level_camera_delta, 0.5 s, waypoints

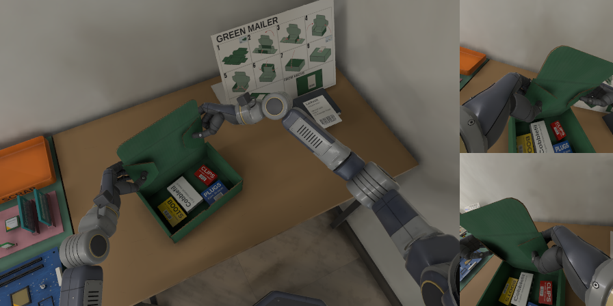R -100 705 432, -66 53 -54, -63 0 78, 3, tips 18 46 117, 22 64 123, 6 65 122, -10 40 63, -21 39 57. L -225 704 324, 62 53 58, 68 0 -73, 13, tips 16 -40 119, 21 -66 124, 4 -69 123, -12 -71 121, -28 -74 109. Base. Camera 883, -1 88 47, 100 1 0

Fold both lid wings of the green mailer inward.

R498500505500500500497t497496503i500491499m500492500r500500495l500501496 L494500505500499500487t502478491i499529489m501517497r500508499l500504500 B500500500
